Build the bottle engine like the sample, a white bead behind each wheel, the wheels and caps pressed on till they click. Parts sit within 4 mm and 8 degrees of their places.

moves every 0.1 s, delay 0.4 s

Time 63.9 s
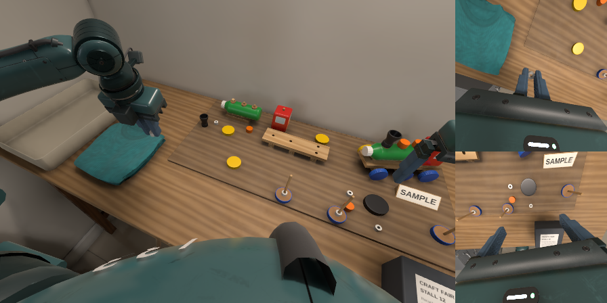C549 R589582308500600500598500481110e631543249 L447587337504598520598500481013e380542290 E511549

hold
hold
hold
hold
hold
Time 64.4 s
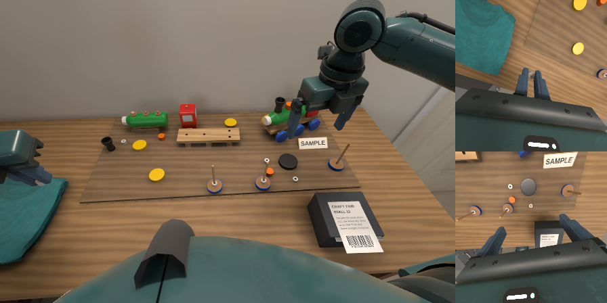C549 R550582338500600500597500523110e612543301 L408587306495598520597500523013e367542235 E487549

R500509497500500500460
R500519494500500500460
R501530494500500500460
R501539495500500501460
R500545497500500501460
R499547499500500500460
R499545500500500500460
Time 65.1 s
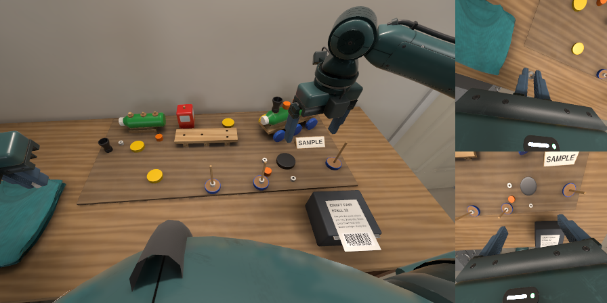C549 R549586337500600500597500524098e613544301 L408587305495598520597500524013e367542234 E486549

R500540500500500500468
R500532500
R500522500
R500511500
R500504500
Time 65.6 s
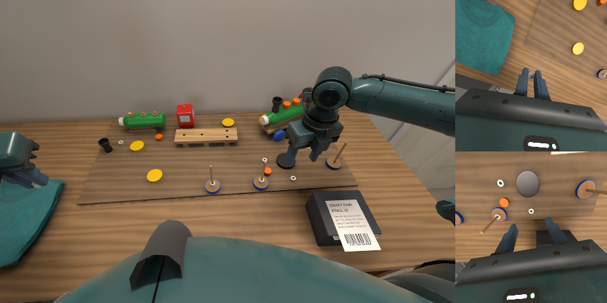C549 R549610336500600500597500523053e613551298 L408587305495598520597500524013e367542234 E486549

hold
hold
R500499500
hold
hold
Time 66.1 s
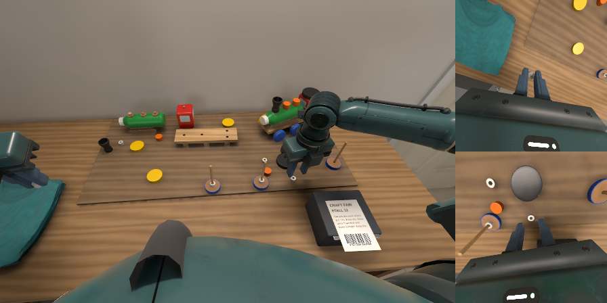C549 R549620336500600500597500523030e613555298 L408587305495598520597500524013e367542234 E486549

hold
R500506501
R500513501
R500517500e498502502
R500518500
R500514501
R500510501
R500506500
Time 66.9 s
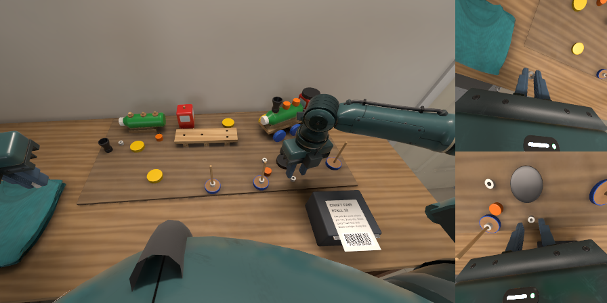C549 R549623336500600500597500523030e612556298 L408587305495598520597500524013e367542234 E486549

R500502500500499500500
R500500500
hold
R500500500500500500470
hold
